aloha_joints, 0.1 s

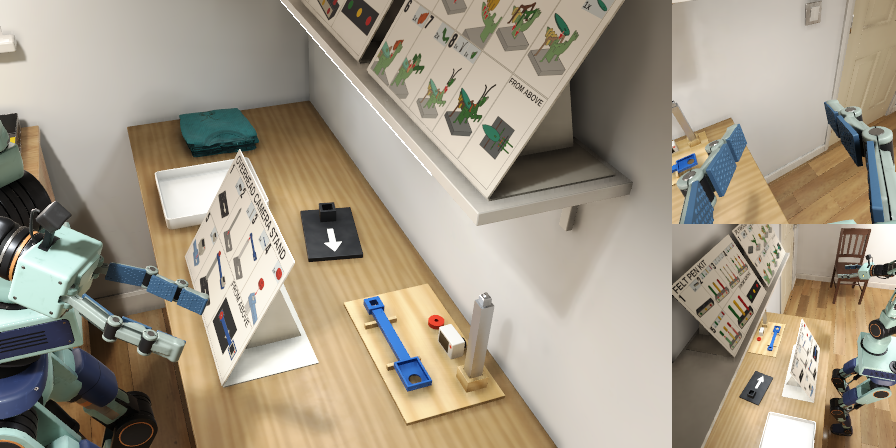R joints 54 -7 -35 134 87 51 46, 251 -421 1219, 81 -45 -37, -41 -89 20, 88. Torso joints 375. Base. Camera 225 -1049 1788, 27 77 -58, 95 -32 0
[0.937, -0.125, -0.617, 2.339, 1.515, 0.885, 0.797, 0.63, 0.375, 0.000, 0.000, 0.000]

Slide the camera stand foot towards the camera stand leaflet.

[0.902, -0.129, -0.565, 2.302, 1.379, 0.845, 0.760, 0.46, 0.375, 0.000, 0.000, 0.000]
